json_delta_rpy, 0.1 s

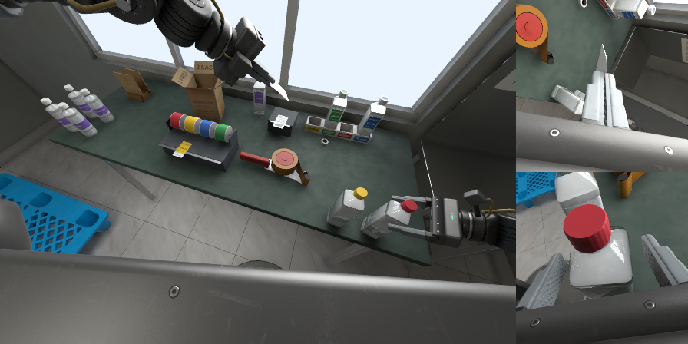R 329 -371 948, 36 79 -50, 91 -42 0, 84. L 547 6 1196, 28 -70 -66, 7 -67 74, 0. Base. Camera 121 4 1426, 56 4 -83, 6 -100 0

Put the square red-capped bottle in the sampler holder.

{"right": {"position": {"x": 1.3, "y": 2.8, "z": -3.5}}}
